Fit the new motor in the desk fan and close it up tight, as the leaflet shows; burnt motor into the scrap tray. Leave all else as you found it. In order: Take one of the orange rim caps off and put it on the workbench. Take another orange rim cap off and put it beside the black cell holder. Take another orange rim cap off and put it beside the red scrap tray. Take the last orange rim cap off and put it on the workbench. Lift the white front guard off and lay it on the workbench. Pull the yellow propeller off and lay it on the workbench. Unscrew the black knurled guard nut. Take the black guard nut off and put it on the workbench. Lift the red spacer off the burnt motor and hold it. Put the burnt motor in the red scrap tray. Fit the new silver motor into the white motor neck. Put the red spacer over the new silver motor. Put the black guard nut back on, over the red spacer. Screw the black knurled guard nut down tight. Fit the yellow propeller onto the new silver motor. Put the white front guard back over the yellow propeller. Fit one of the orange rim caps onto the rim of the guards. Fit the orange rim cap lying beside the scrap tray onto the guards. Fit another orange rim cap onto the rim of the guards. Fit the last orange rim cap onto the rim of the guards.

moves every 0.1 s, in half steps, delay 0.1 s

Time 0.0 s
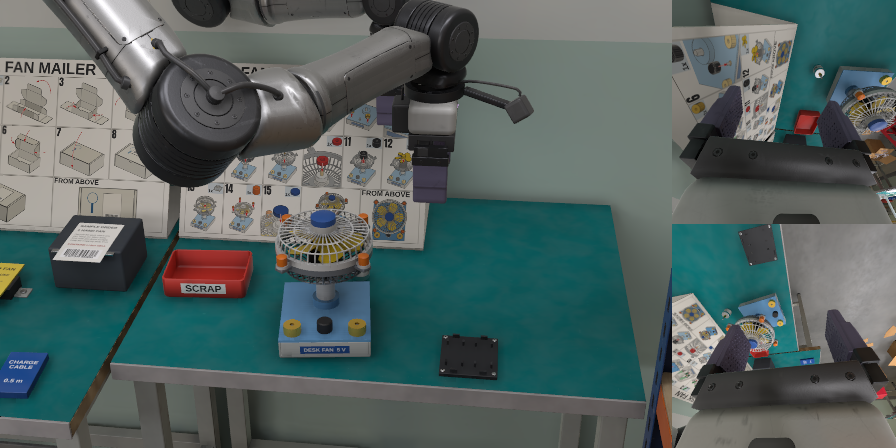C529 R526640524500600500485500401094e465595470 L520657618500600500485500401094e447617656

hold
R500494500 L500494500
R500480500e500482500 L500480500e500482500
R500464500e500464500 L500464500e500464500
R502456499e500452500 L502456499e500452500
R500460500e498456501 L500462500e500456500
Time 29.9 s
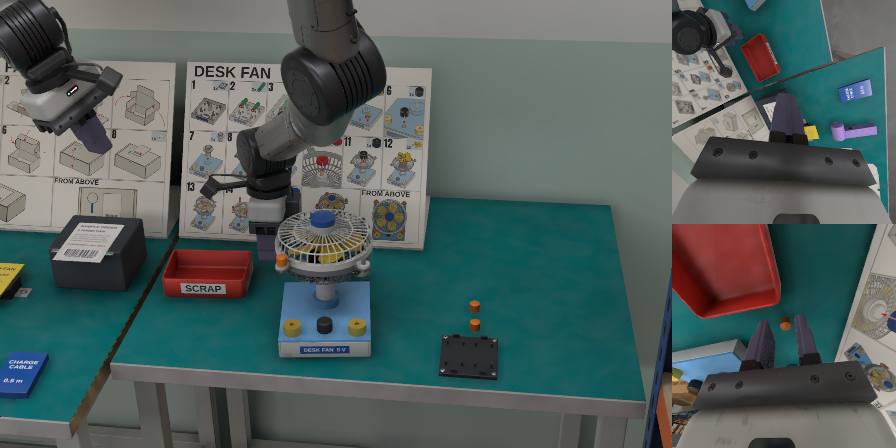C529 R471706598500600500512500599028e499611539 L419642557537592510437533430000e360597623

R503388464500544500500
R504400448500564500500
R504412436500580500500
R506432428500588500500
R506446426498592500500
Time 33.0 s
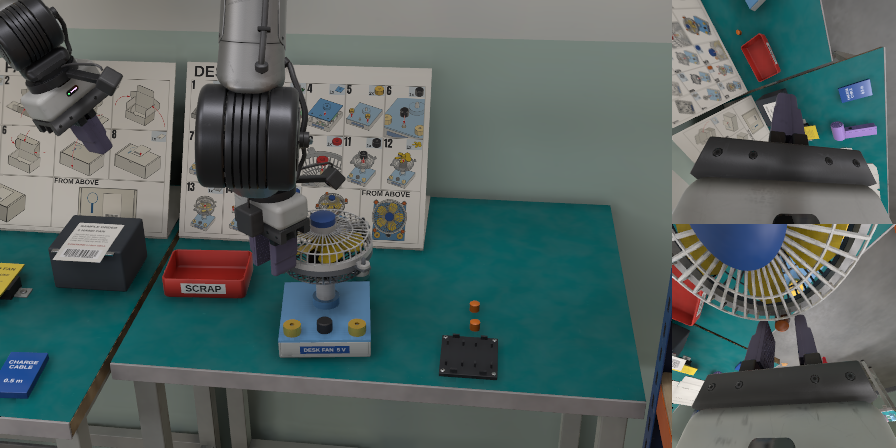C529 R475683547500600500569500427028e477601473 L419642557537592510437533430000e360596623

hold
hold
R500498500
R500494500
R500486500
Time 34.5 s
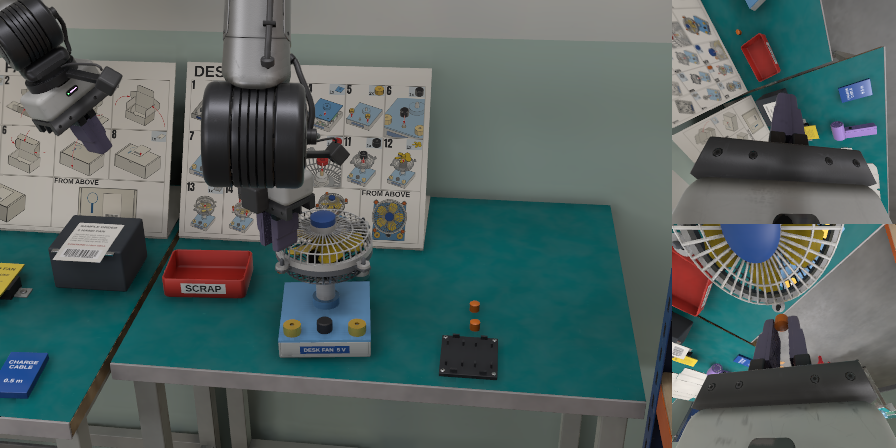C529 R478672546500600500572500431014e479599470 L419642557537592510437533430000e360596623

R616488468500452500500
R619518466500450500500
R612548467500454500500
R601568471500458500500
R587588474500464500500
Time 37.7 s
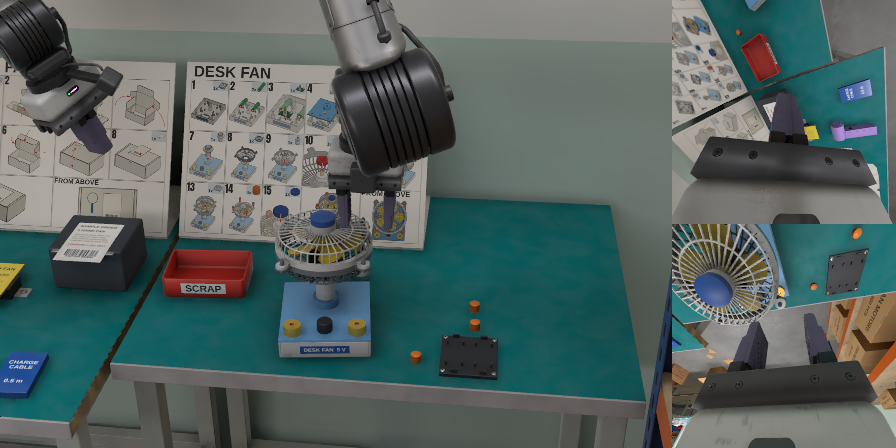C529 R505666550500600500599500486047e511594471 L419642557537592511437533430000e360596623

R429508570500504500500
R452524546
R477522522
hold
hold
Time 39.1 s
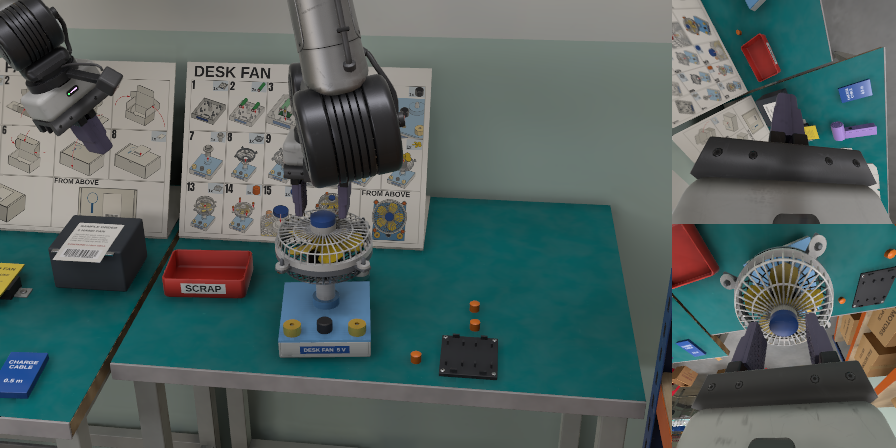C529 R492672563500600500599500484050e500605484 L419642557537592511437533430000e360596623

R502520500
R500508500
hold
R498500500500502500460
R500498500500502500460
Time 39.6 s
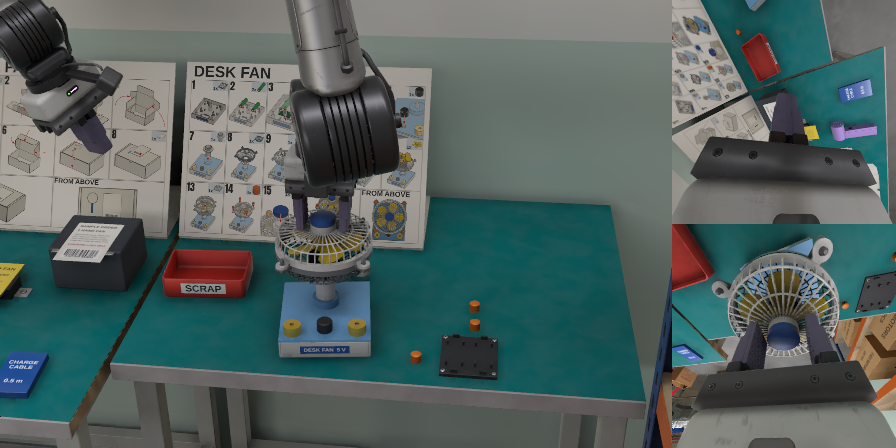C529 R492677563500600500599500484050e500605485 L419642557537592511437533430000e360596623

R500498500500500500460
hold
R500500500500500500460
R500500500500500500461
hold
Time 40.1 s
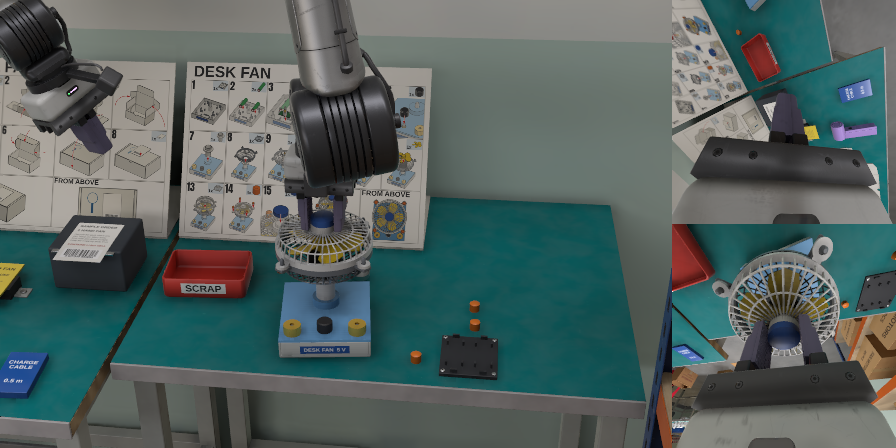C529 R492676563500600500599500483036e500605485 L419642557537592510437533430000e360596623

hold
hold
R500492500
R500484500
R500476500
R500476500
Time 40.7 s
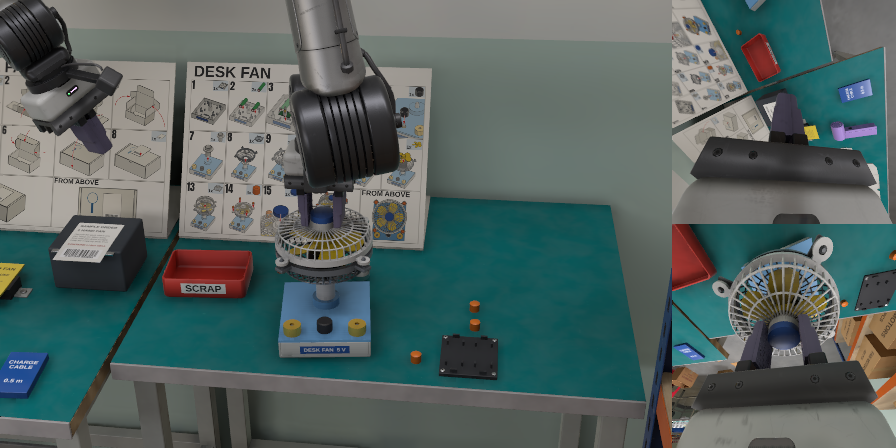C529 R492674563500600500599500483035e500605485 L419642557537592510437533430000e360596623

R500482500
hold
hold
hold
R480482498e499498496
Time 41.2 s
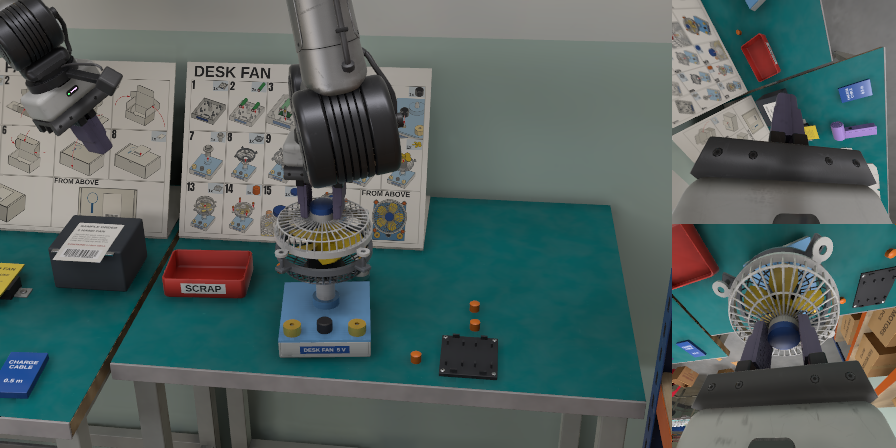C529 R492671563500600500599500483035e500605484 L419642557537592510437533430000e360596623

R456464496
R422460493
R396468492
R380486489
R378508489
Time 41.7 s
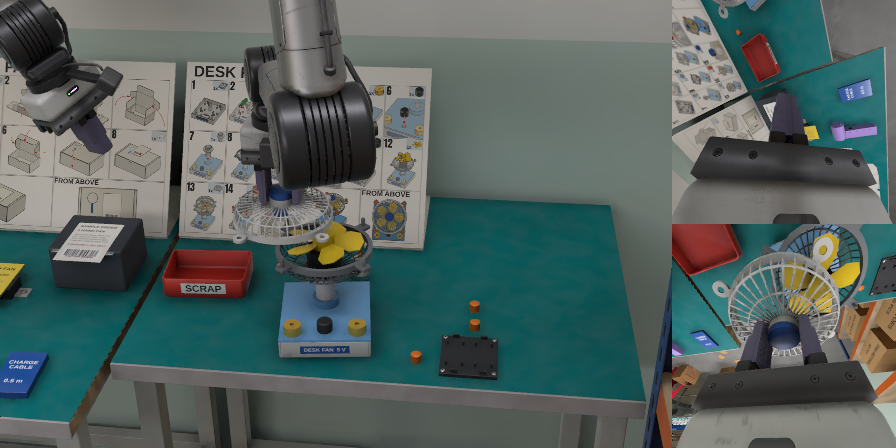C529 R475664561500600500599500483035e494605482 L419642557537592510437533430000e360596623

R388538490
R400562493
R420584493
R436600494
R456612496e478514541
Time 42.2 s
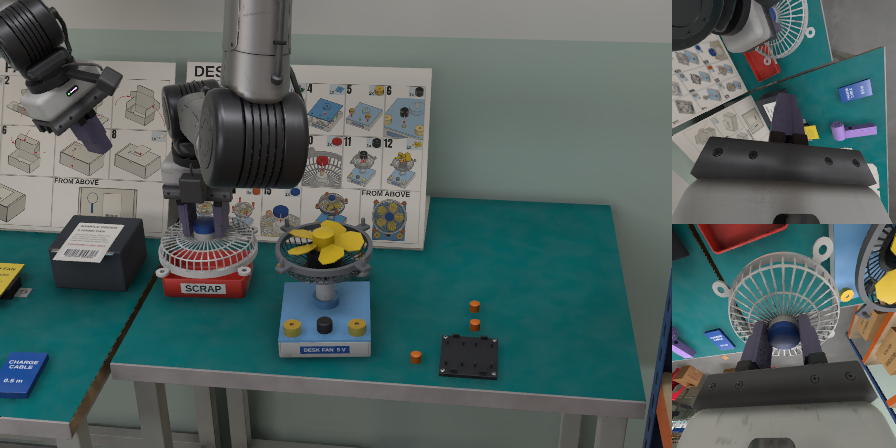C529 R449678559500600500599500483035e476607485 L419642557537592511437533430000e360596623

R472616499
R486612499
R494598499
R498568500
R502540500502500500515
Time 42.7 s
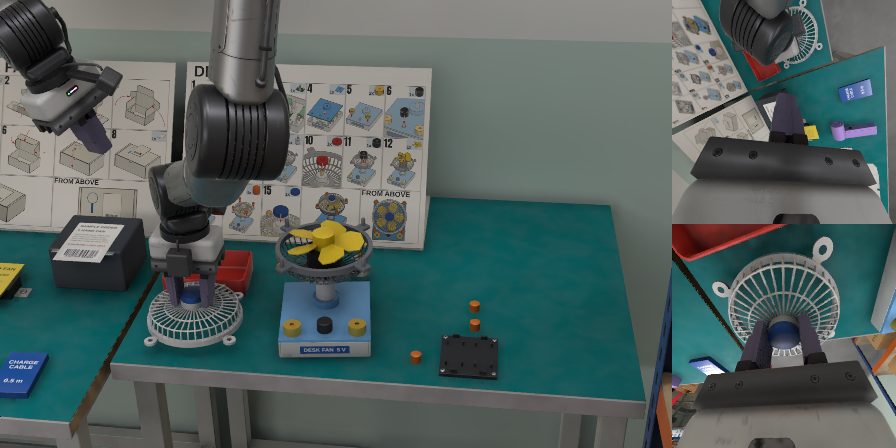C529 R444706558500600500599500483035e471610498 L419642557537592511437533430000e360596623

R500516498
R500504498
hold
hold
hold
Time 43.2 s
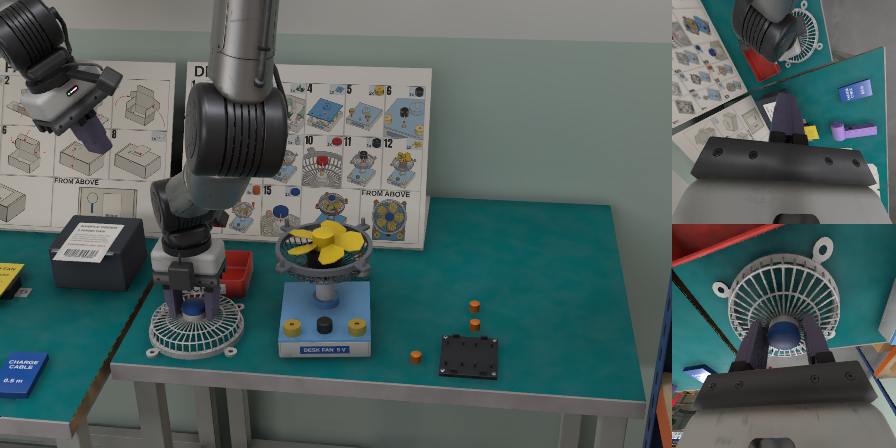C529 R444709558500600500599500483049e470611501 L419642557537592510437533430000e360596623

hold
hold
R502474500
R504446501
R512418500e519490453
R526404501e528488448
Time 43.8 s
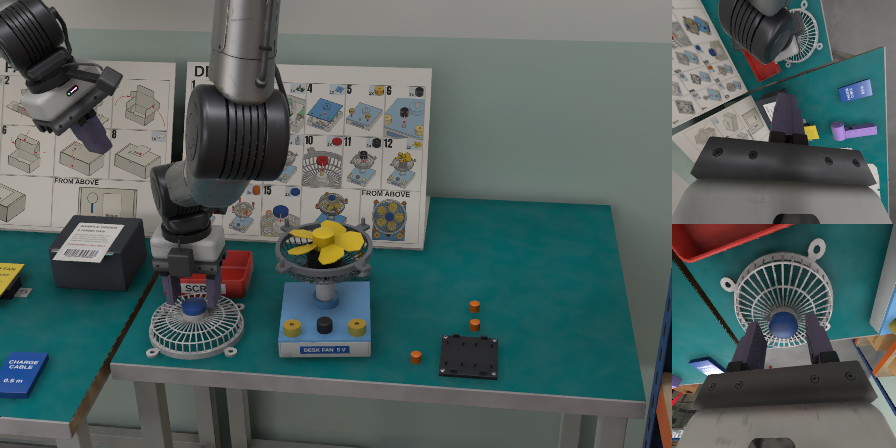C529 R444702559500600501599500483050e471610497 L419642557537592510437533430000e360596623

R548398503e540488451
R566406505498500500497
R584420506498500500497
R596434508
R606448508
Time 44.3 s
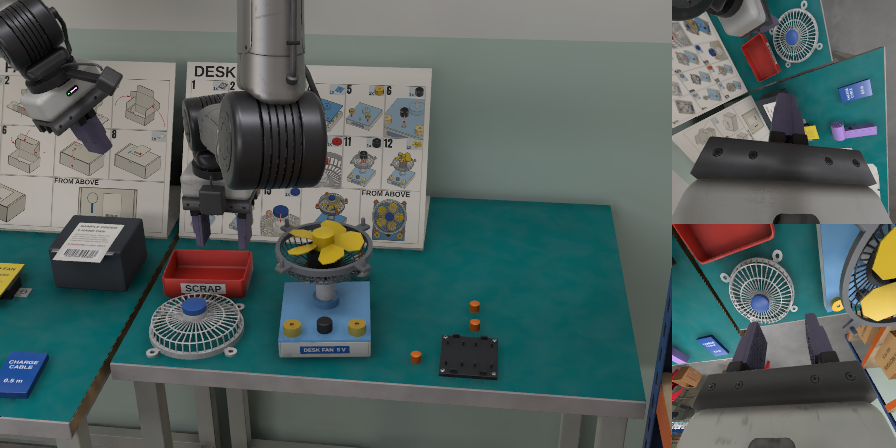C529 R459679560500600500599500484047e481607486 L419642557537592510437533430000e360597623

R612460511
R614476512
R612492510
R586510507
R556524505
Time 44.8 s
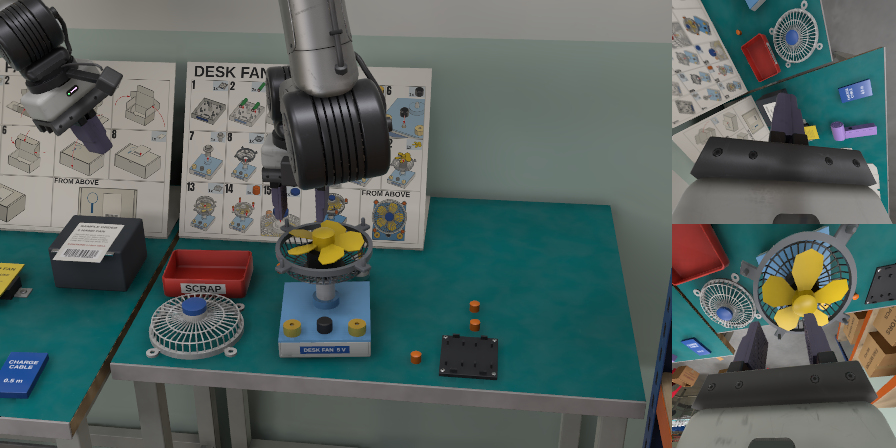C529 R487672562500600500599500483047e497605484 L419642557537592510437533430000e360597623

R524520503
hold
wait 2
R500500500
R500502500
R500514500
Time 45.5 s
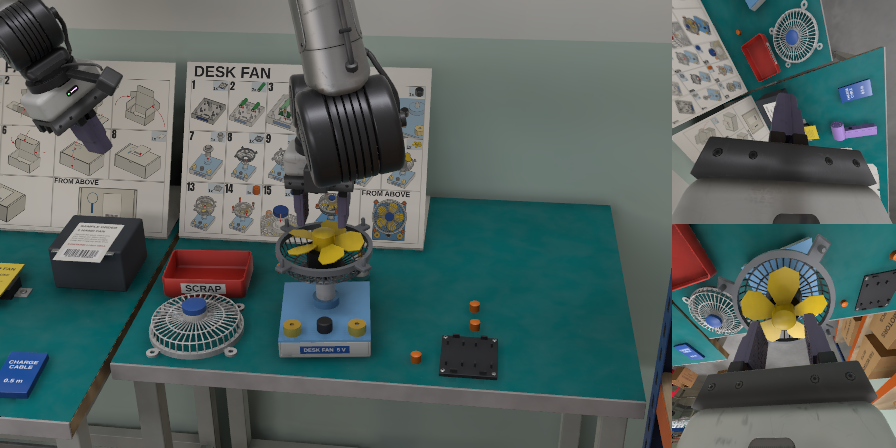C529 R492675563500600500599500483047e501605485 L419642557537592510437533430000e360597623

R500526498
R500530498
R500528500
R500518502
hold
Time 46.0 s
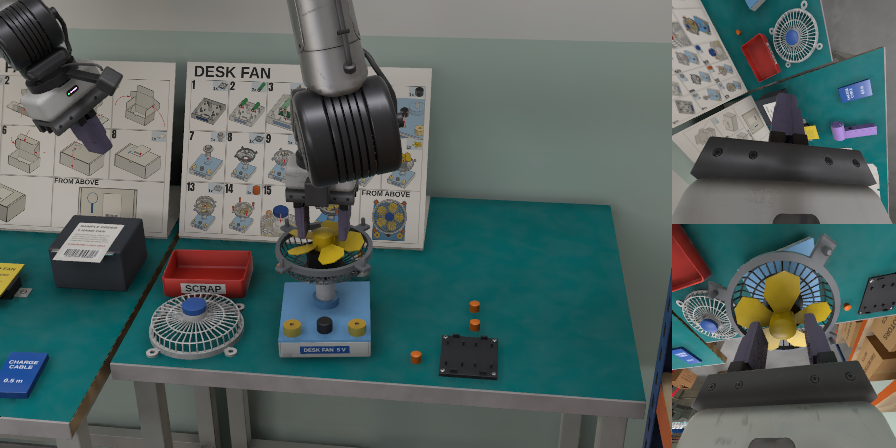C529 R492680563500600500599500483047e500606486 L419642557537592511437533430000e360597623

hold
R500498500500500500460
R500500500500500500460
R500500500500500500460
hold
R500500500500500500463
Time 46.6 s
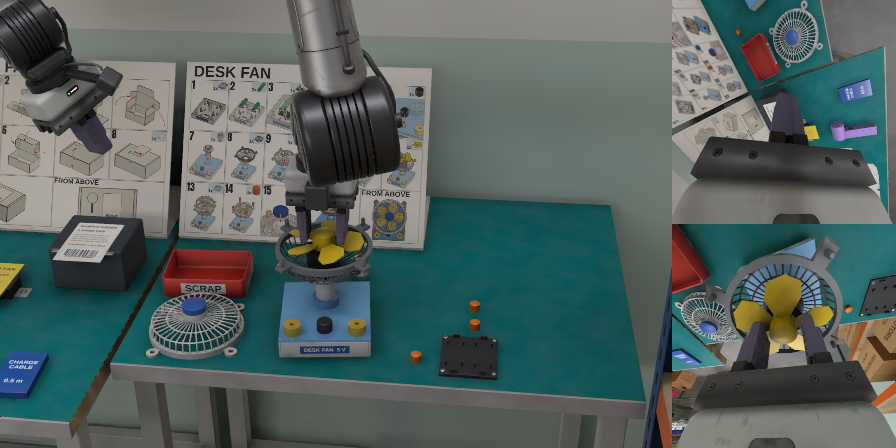C529 R492681563500600500599500483037e500606487 L419642557537592510437533430000e360597623

hold
R500498500
R500490500e509496498
R500482500
R500474500
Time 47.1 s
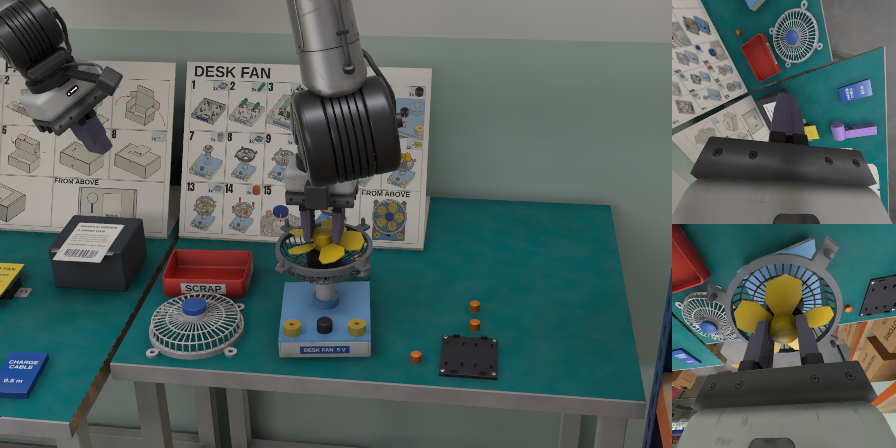C529 R492681563500600500599500483030e501606487 L419642557537592510437533430000e360596623

R500474500
R500482500
hold
hold
hold
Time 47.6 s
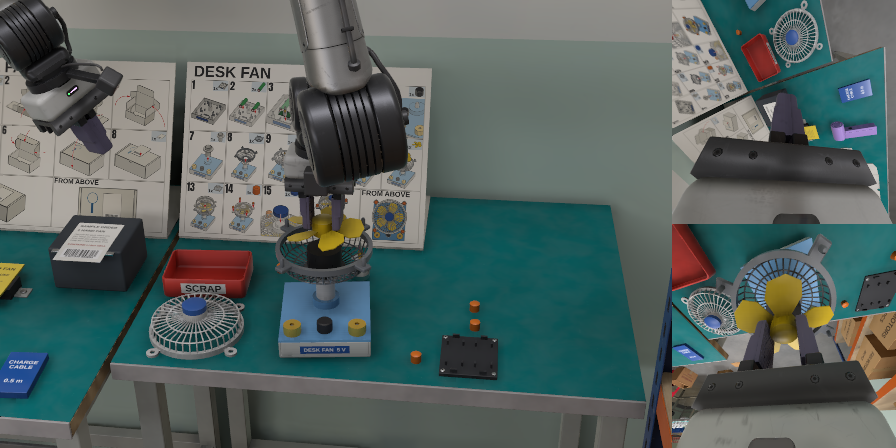C529 R492676563500600500599500483030e502605485 L419642557537592510437533430000e360596623

R522490514
R549478530
R580472548
R595476557
R604488563
R604502565
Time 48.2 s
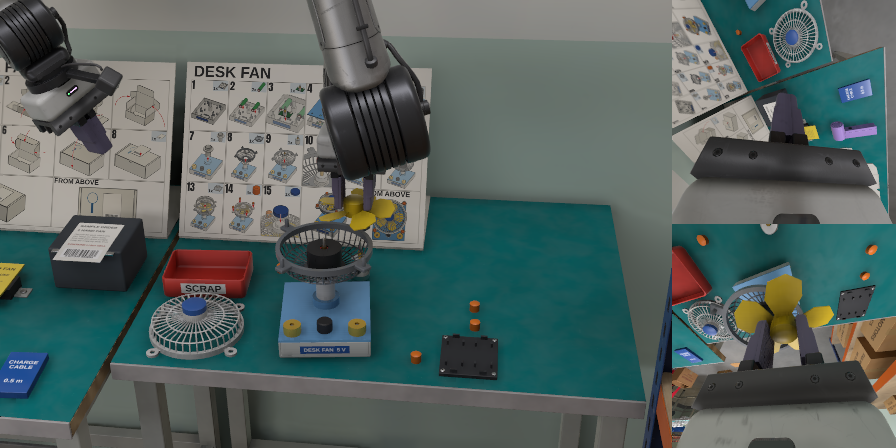C529 R506671571500600500599500483030e509605492 L419642557537592510437533430000e360596623

R600526562
R594548559
R580574550
R564594539
R544610527
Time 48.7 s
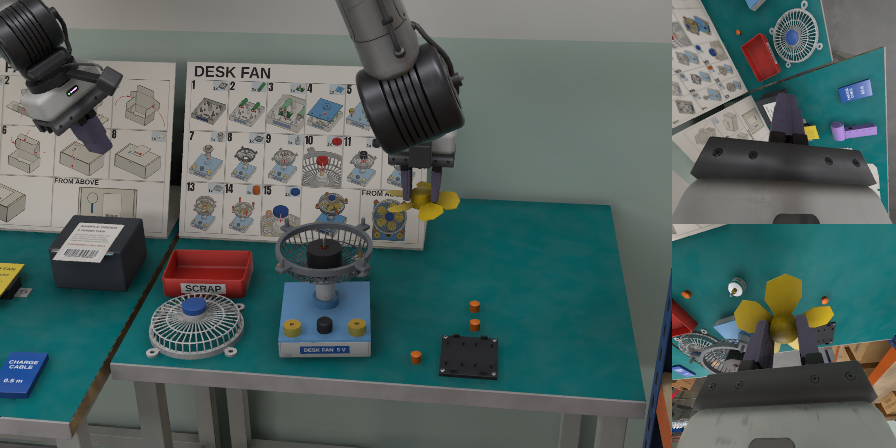C529 R531680586500600500599500483030e519607510 L419642557537592511437533430000e360596623

R527616517
R515612509
R506600503
R502572500
R498544500500500498515
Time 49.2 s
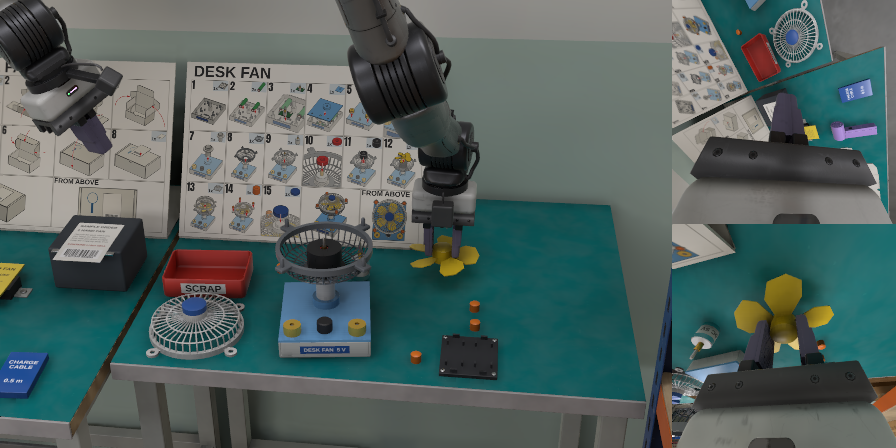C529 R538708591499600500599501483030e516608534 L419642557537592511437533430000e360596623

R500520498
hold
hold
hold
hold
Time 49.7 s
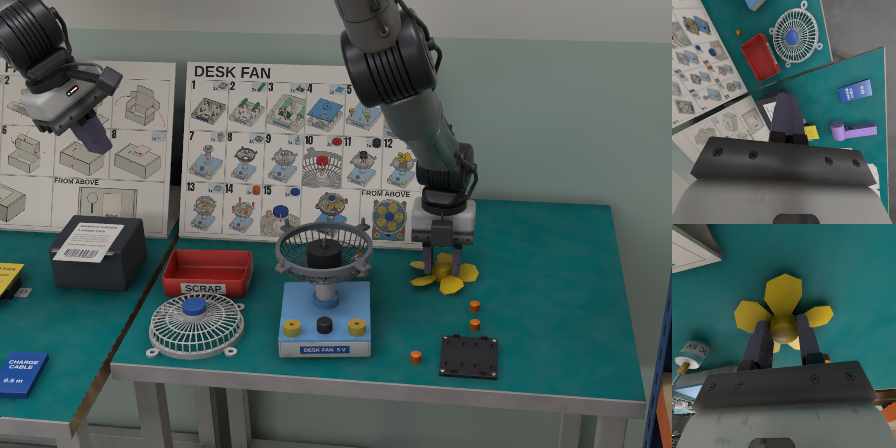C529 R538714591500600500599500483036e514607541 L419642557537592510437533430000e360596623

hold
hold
R498470500 L522514504501512494500
R496440499 L547530509502526488500
R490412490500506500500 L573546514504538480500
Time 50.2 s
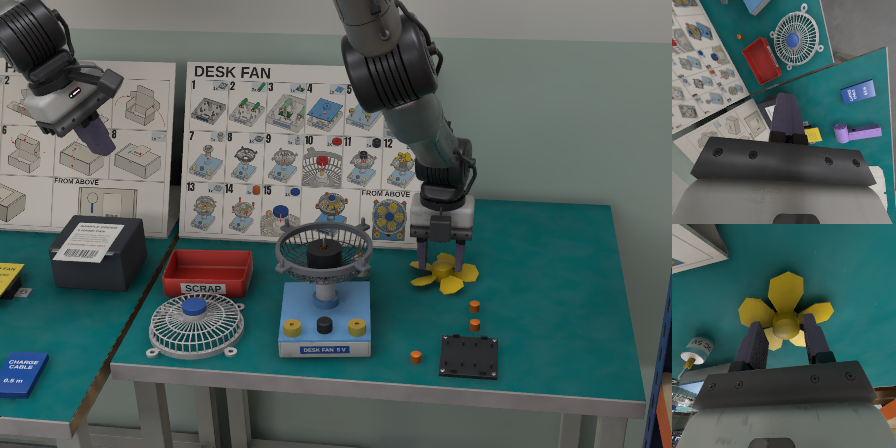C529 R537710591500600500599500483045e515607538 L421644558540591509434535433000e361597623

R480402486500510500503e515500399 L584554516507546477500
R460398476500518500500 L594560518510550471500
R444400465500524502507 L602564518513552466500e589532554
R424412453500532502500 L604566520517552463500e594528551
R413426446500538500504 L604566522519552463500
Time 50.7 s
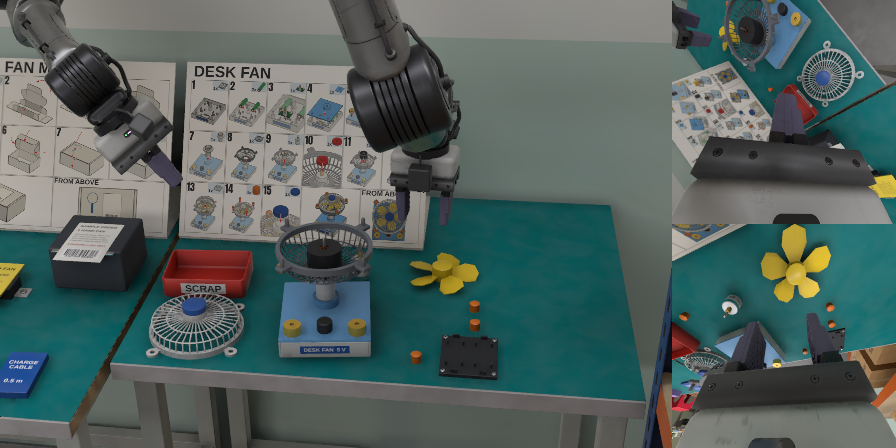C529 R528685585500600500595500470052e516608513 L445658562562579495424557468000e379605635

R404444441500544500500 L604566520522548461500
R396460437500546500503 L602564522524544460500
R393480434500548502500 L584554516521536463500
R393498434500548502500 L565540513517528473500
R411518446500540500500 L537524507511516484500
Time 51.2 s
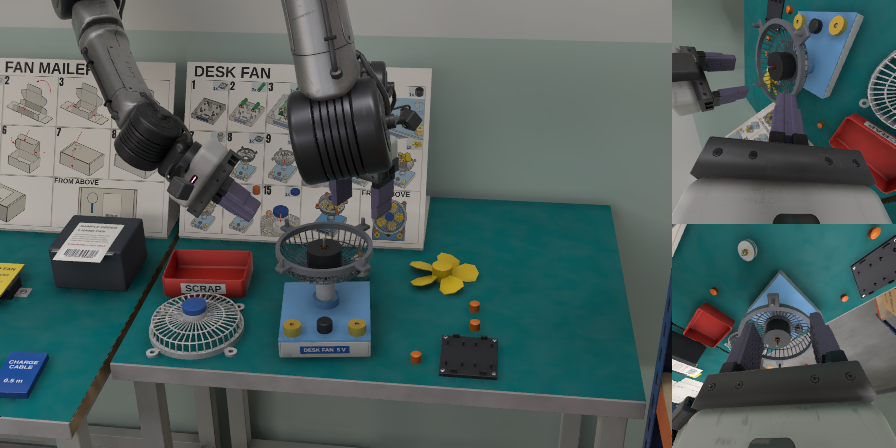C529 R503674570500600500576500436059e499608492 L469674567580557482443582508000e400610641

R440534462500526500500
R471530482500514500500
R487516493
hold
hold
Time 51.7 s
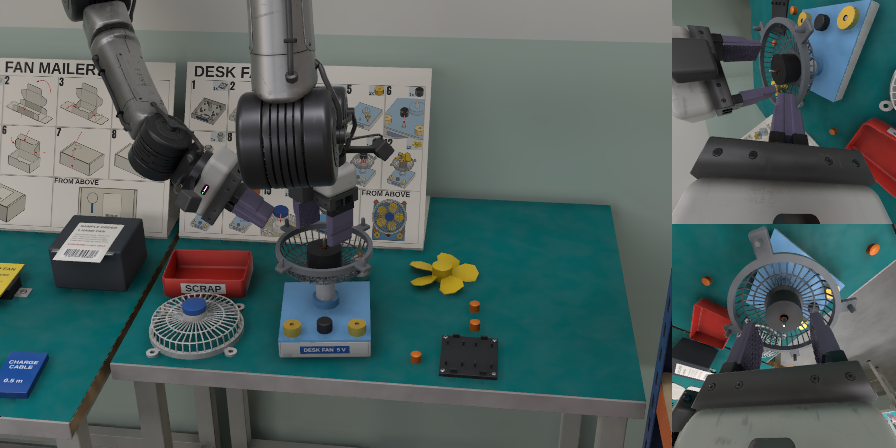C529 R492680563500600500564500424059e486607485 L473676568582554480448584513000e404611641

hold
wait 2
L513514496e520504494
R500504500 L524528494
R502522498 L528530493
R502544498 L519526496
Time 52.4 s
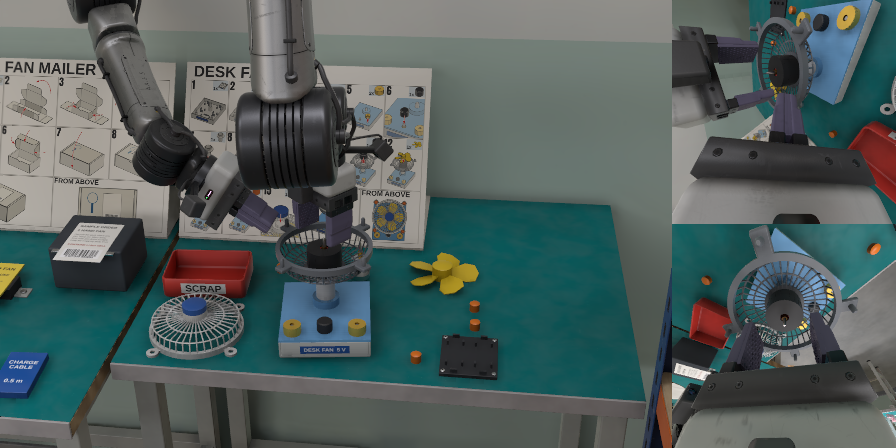C529 R492680563500600500565500424059e486607486 L475679567582554480448584513000e407611640

R500552502 L509522498
R500544502500498500460 L504520501
R500524500500500500460
R500510498500500500460
hold
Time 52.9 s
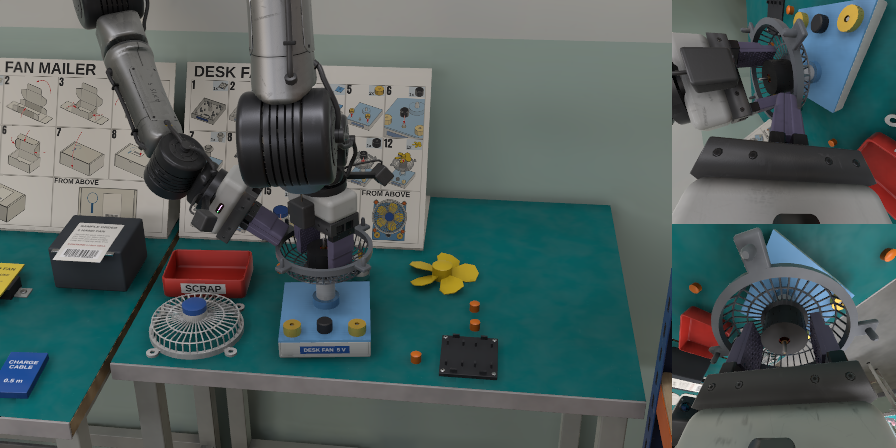C529 R492690563500600500565500424059e485608489 L477683567582554480448584513000e410612636

R500500500500500500460
R500498498498500500460
R500498498498496500490
R500498498498470500490
R500498498498438500490
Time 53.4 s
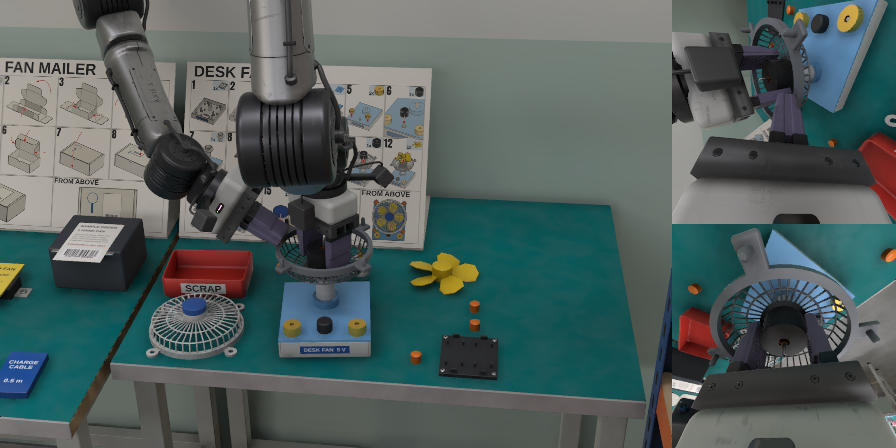C529 R492690563500600500565500424048e485609489 L477683567582553480448585513000e410612637

R500498498498408500500e575494502
R500498498500390500500
R500498498500384500500
R500498498500382500500 L500506502
R500498498500382500500 L489488504
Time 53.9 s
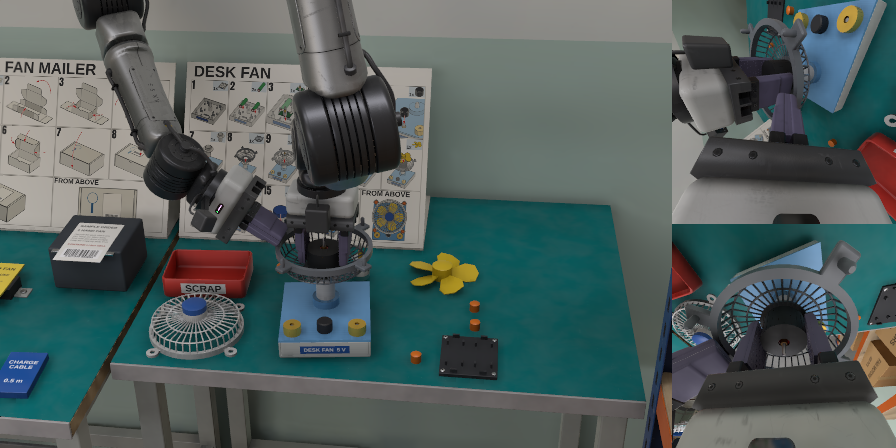C529 R492690563500600500600500493048e502607491 L477683566582553480448585513000e410612637

R500498498500382498500 L474468507
R500498498500382498500 L464458509
R500498498500382500500 L457464510
R500498498500382500500 L438472514
R500498498500382500500 L419476517e448480535
